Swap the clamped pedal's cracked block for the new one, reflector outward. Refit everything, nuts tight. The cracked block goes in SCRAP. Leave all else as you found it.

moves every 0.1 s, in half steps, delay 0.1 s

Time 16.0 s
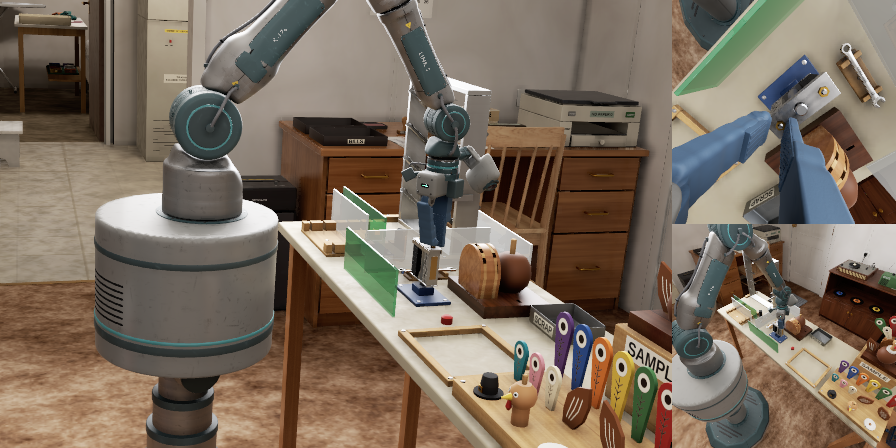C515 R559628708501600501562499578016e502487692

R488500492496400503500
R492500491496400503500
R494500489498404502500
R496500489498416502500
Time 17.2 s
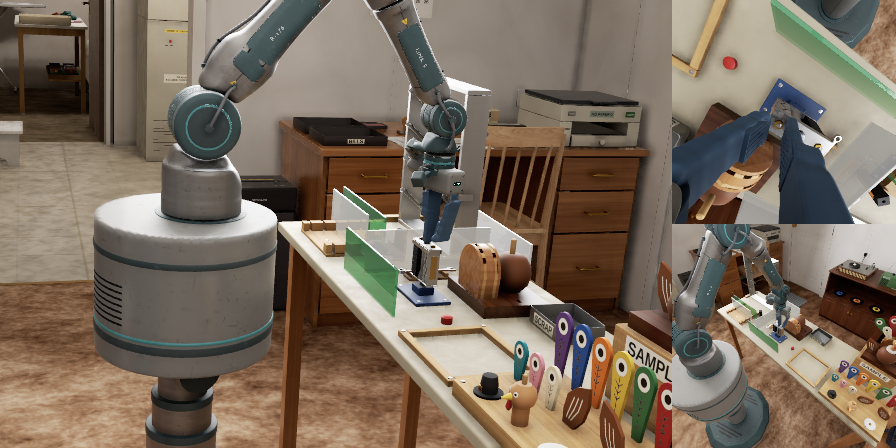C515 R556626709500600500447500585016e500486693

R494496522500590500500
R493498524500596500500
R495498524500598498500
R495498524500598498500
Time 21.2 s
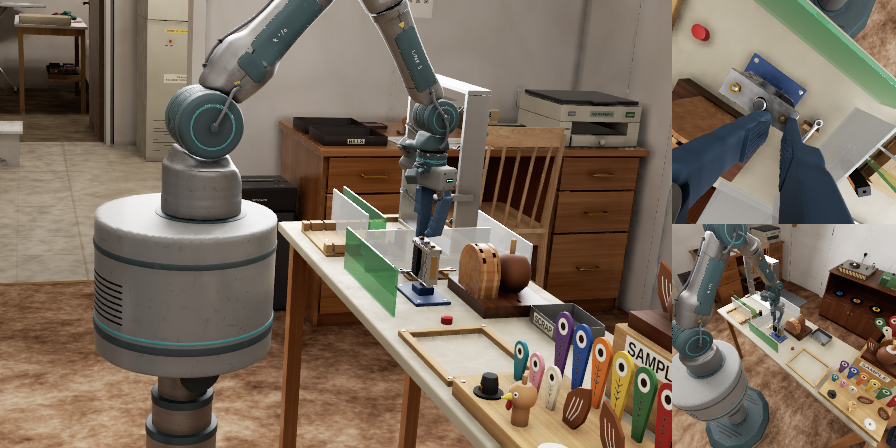C515 R554629724500600500440500580016e500488701

R467496470
R476498484
R490498500
R509498516
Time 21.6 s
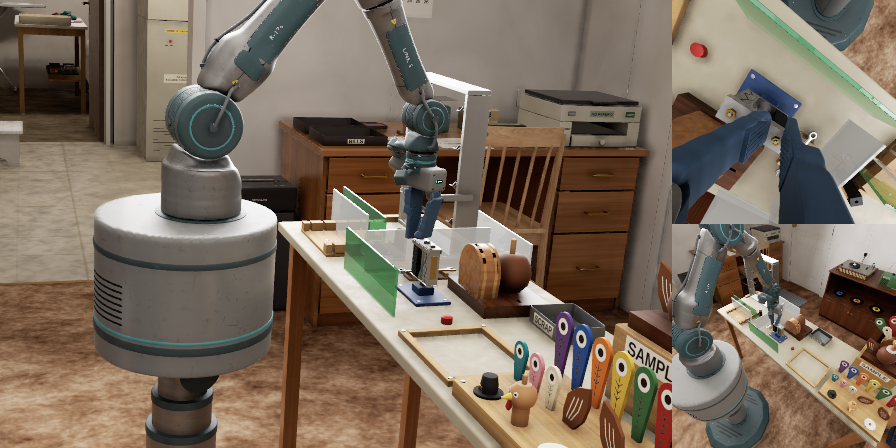C515 R548628720500600500440500580016e498486699

R523498524
R527498523
R524498518
R515498505
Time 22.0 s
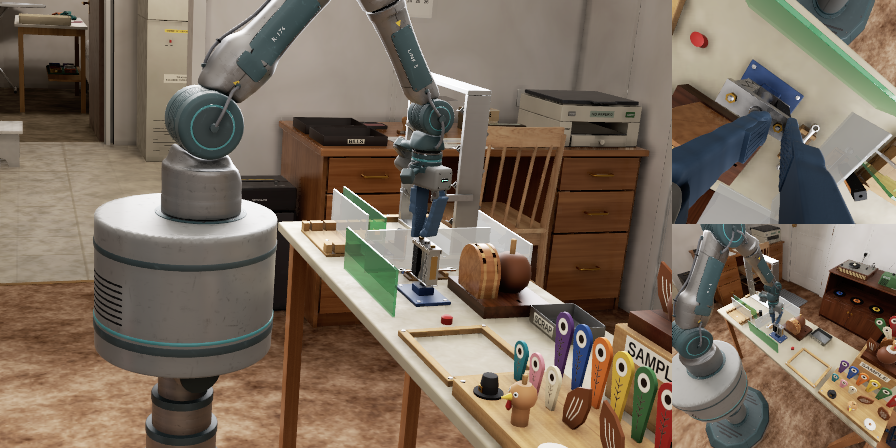C515 R552629724500600500440500580016e500488701

R506496491
R490496482
R478496474
R470496471500500500500
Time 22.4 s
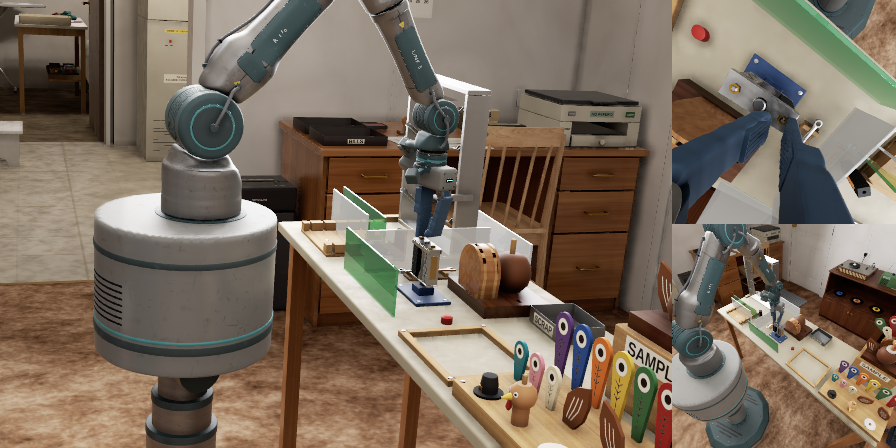C515 R553629724500600500440500580016e500488701

R467498470
R476498482
R489498498
R509498514
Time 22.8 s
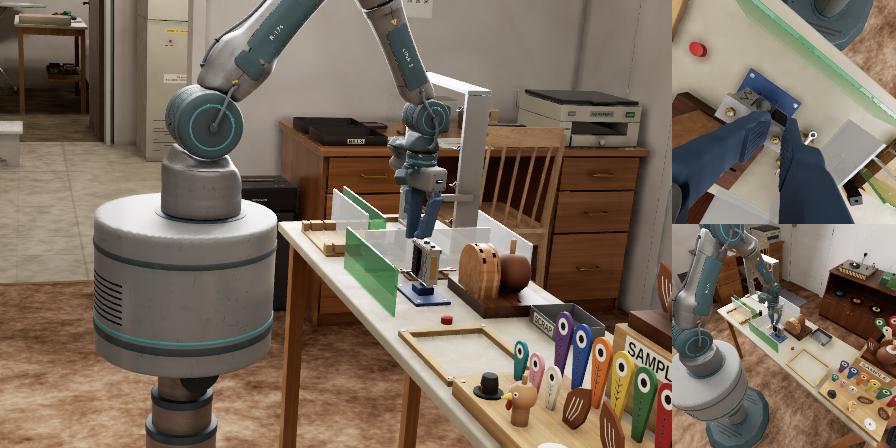C515 R548628720500600501440499580016e498486699

R521498524
R527498523
R524498518
R517498505
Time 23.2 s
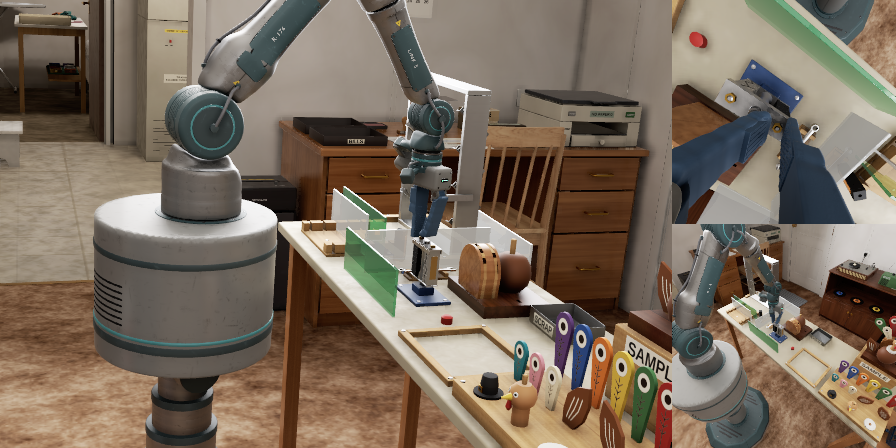C515 R551628723500600500440500580016e500488701

R507496493
R490498482
R479498476
R467496468
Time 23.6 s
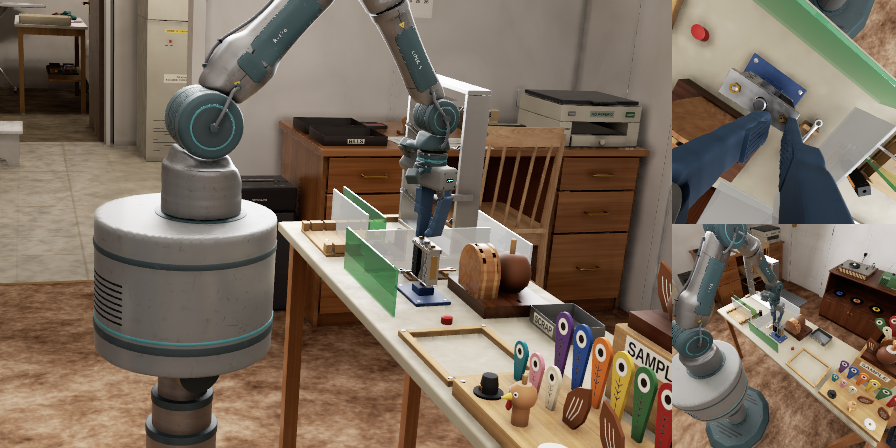C515 R554629724500600500440500580016e500489701

R467496470
R476498484
R490498500
R509498516
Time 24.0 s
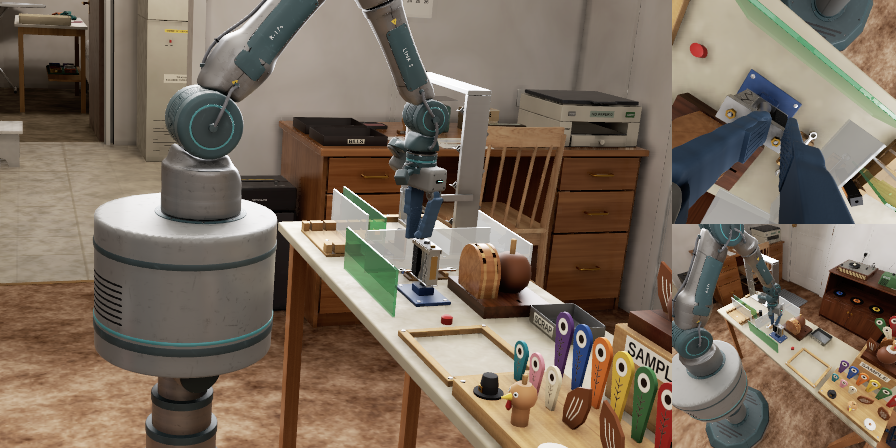C515 R548628720500600500440500580016e498486699

R523498524
R527498523
R524498518
R515498505
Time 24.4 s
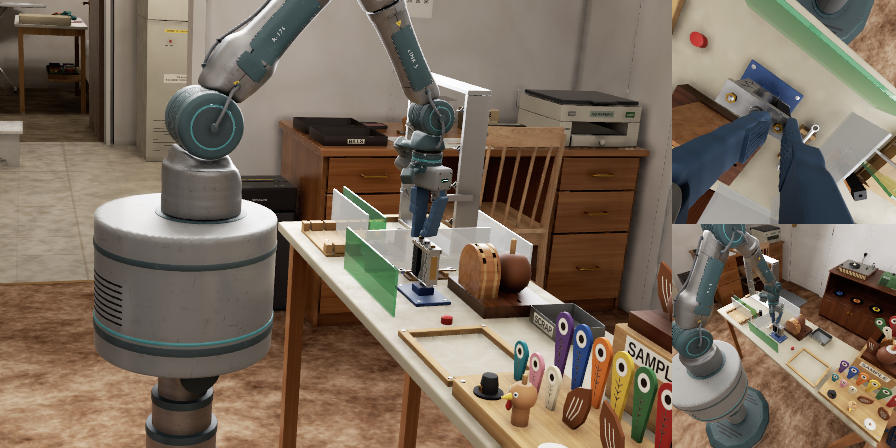C515 R552629724500600500440500580016e500488701

R506496491
R490496482
R478496474
R469498470
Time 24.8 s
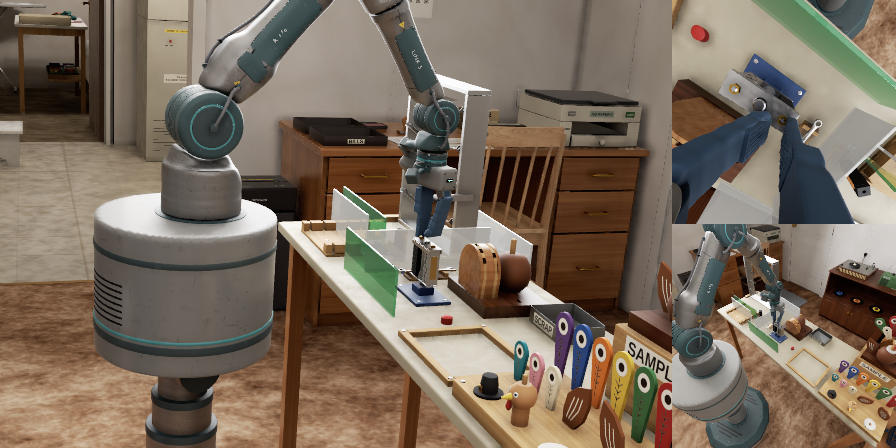C515 R553629724500600500440500580016e500488701

R468498472
R476498484
R490498500
R508498517
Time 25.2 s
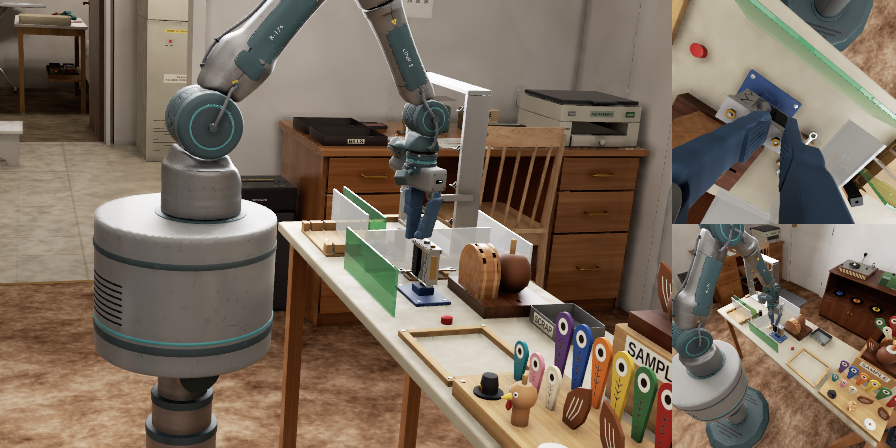C515 R548628720500600500440500580016e498486699

R523498524
R527498523
R524498518
R515496503
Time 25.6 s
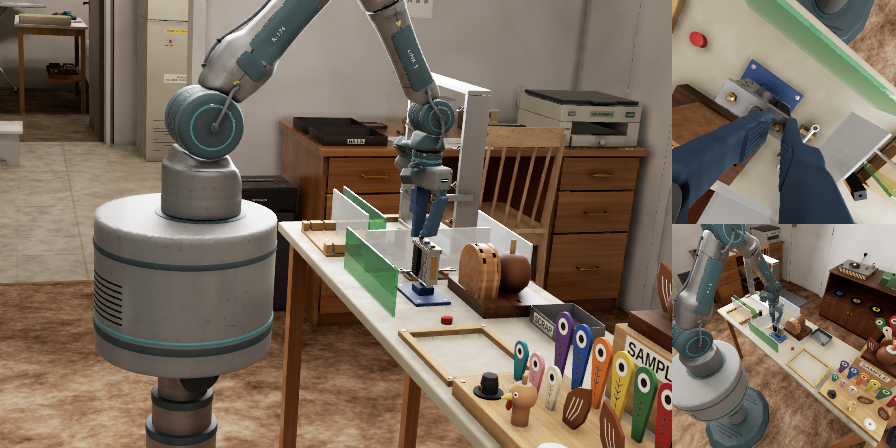C515 R551629723500600500440500580016e500488701

R506496491
R490498482
R478498474
R470498471
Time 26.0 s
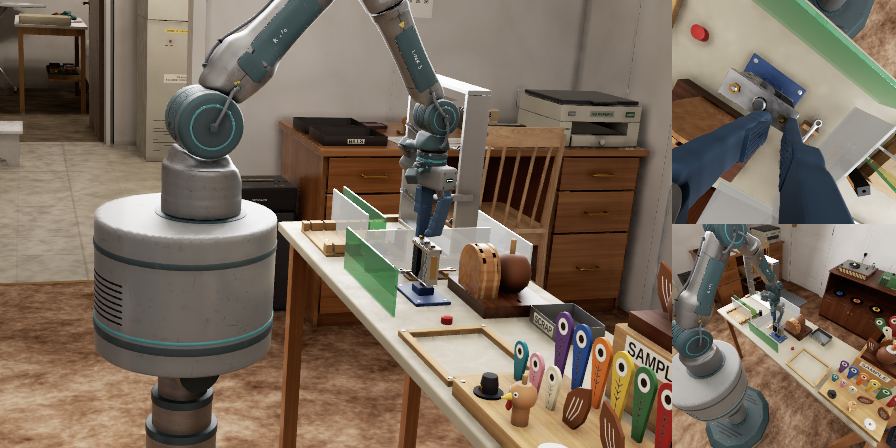C515 R554629724500600500440500580016e500488701

R468498472
R476498484
R492498502
R508498517
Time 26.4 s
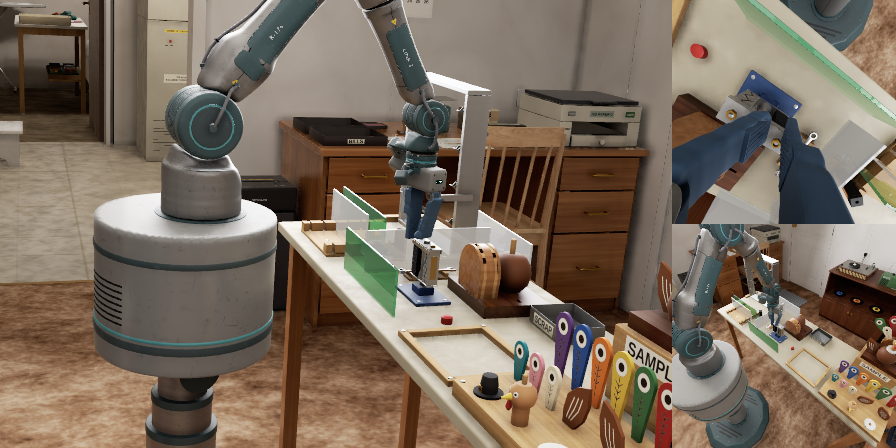C515 R548628719500600500440500580016e498486699

R521498522
R527498523
R524498520
R514498509
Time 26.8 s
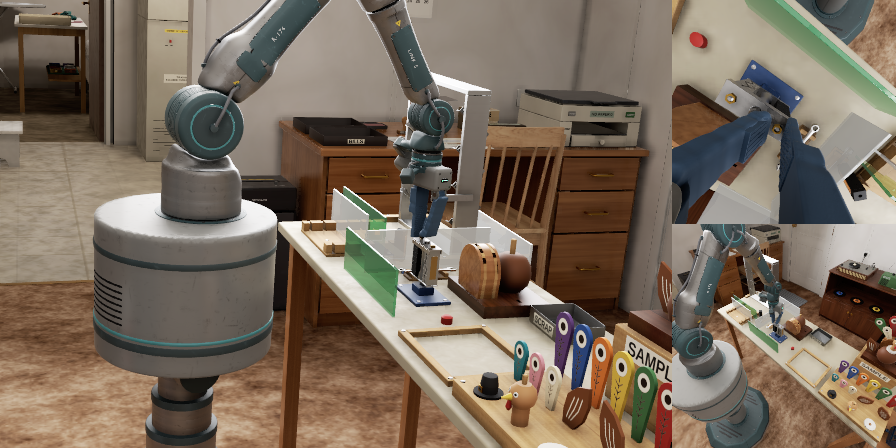C515 R552629724500600500440500580016e500488701

hold
hold
hold
R501496496
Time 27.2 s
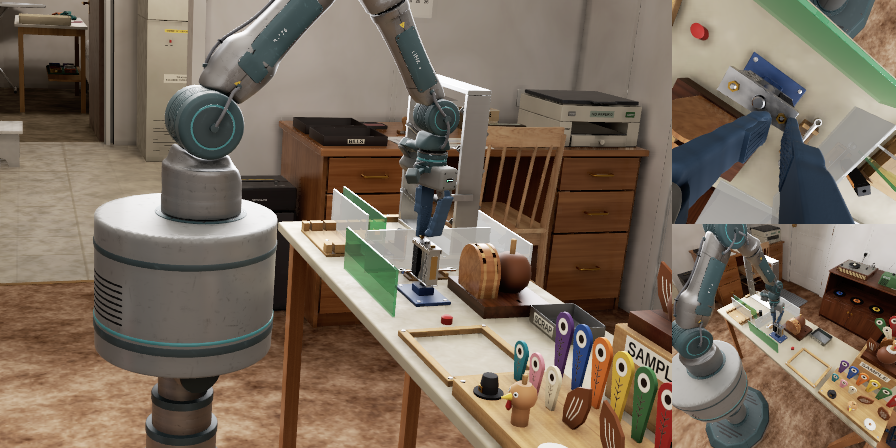C515 R554629725500600500440500580016e501489701

R502496487
R490498482
R479498478
R472498471
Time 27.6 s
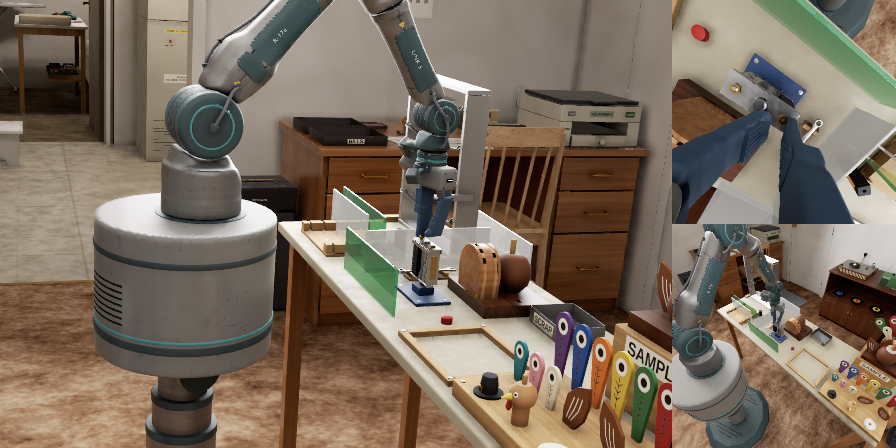C515 R553629724500600500440500580016e500488701

R470496471
R479496486
R492498502
R508500517
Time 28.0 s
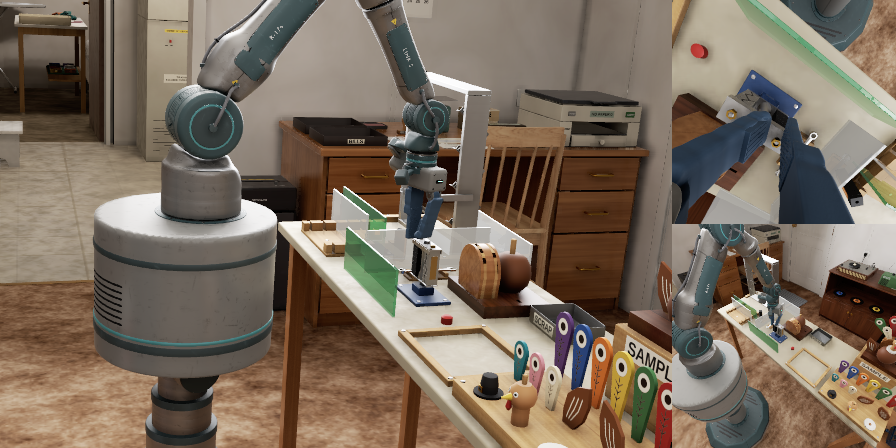C515 R548628719500600500440500580016e498486698

R521498522
R527498523
R524496520
R512490510
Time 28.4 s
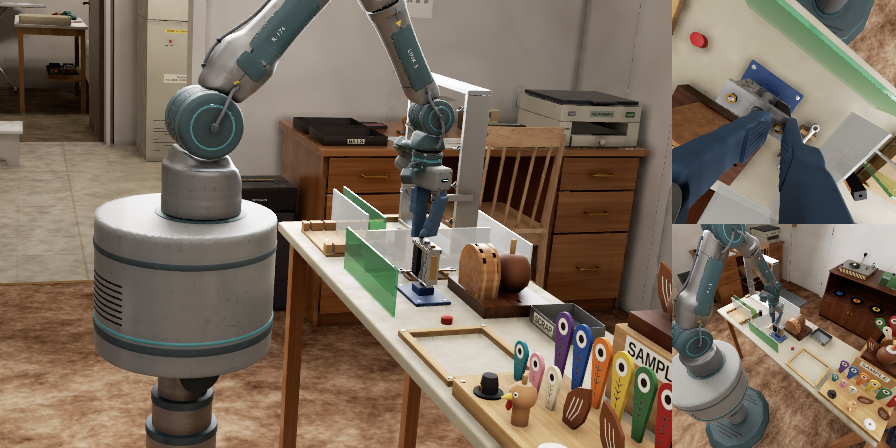C515 R552629724500600500440500580016e500488701

R504482501
R503484485
R508488470
R513494454
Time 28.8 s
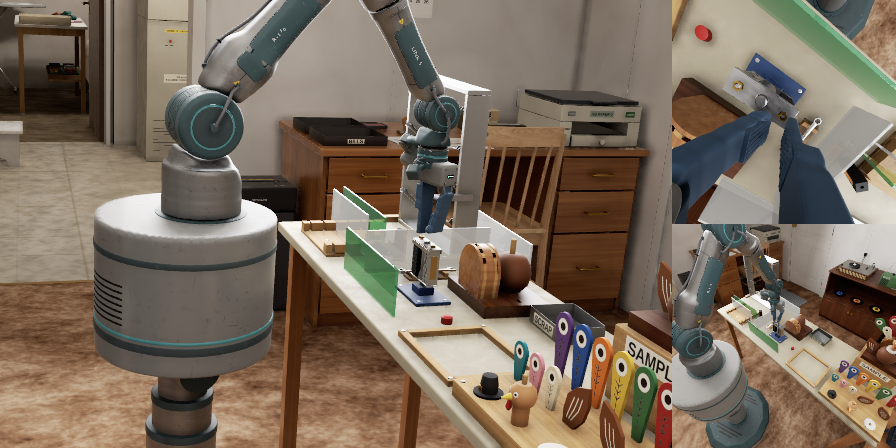C515 R554626725500600500440500580016e500488700

R516496448
R514498450
R510500461
R506506478
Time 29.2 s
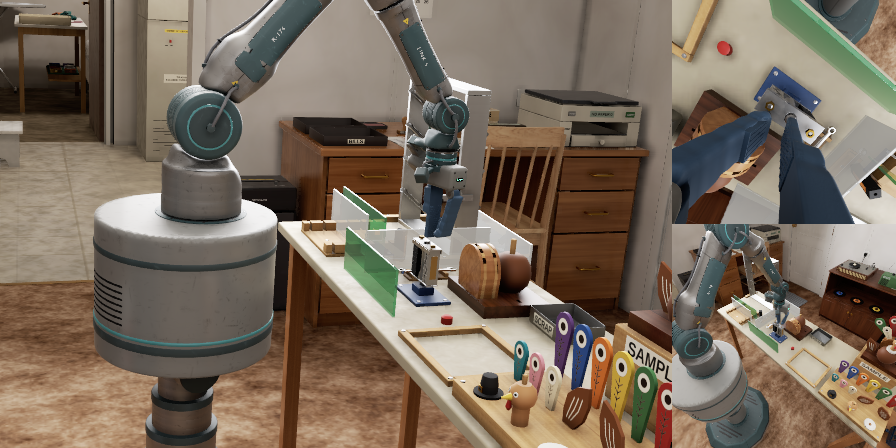C515 R558626715500600500440500580016e501487695

R501512494
R501512494
R500506488
R489500484
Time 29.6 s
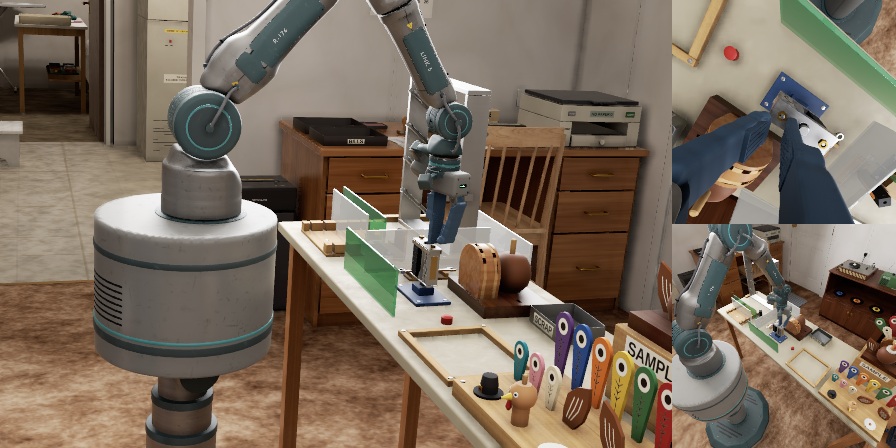C515 R559628711500600500440500580016e503489694

R476500474
R469498470
R468498472
R478498484
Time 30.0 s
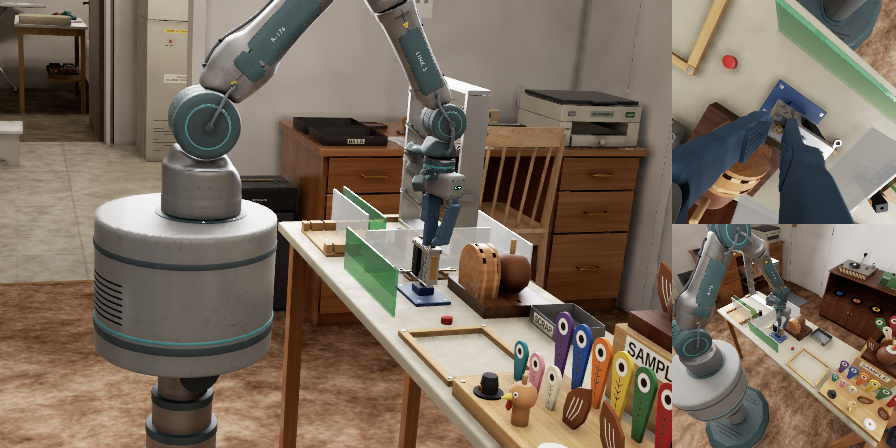C515 R555628708500600501440500580016e501487692

R490498500
R508498517
R521498524
R527498523
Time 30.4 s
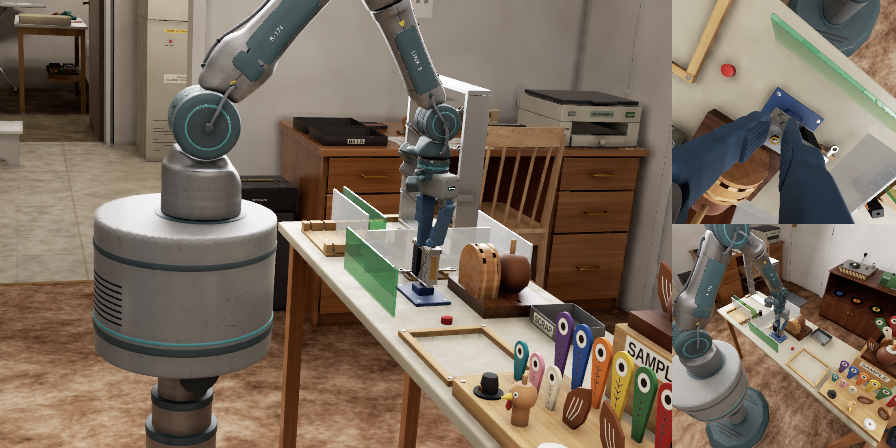C515 R553628706500600500440500580016e501486692

R524498518
R515496505
R507498493
R490498482
